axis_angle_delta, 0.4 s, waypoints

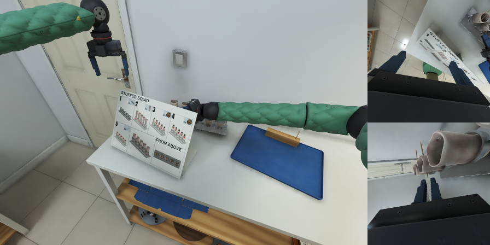R 894 -6 124, 66 62 -42, -14 -45 -88, 12. L 806 300 374, 0 0 -100, 0 -100 0, 110. Base. Camera 152 2 640, 77 0 -63, 0 -100 0

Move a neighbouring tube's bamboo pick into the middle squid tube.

right position: 1.6 0.3 -0.3; rotation: -0.09 0.08 -0.99 0.5
left position: 0.0 0.0 0.0; rotation: 0.67 -0.74 -0.03 0.1
base: 0.0 0.0 0.0
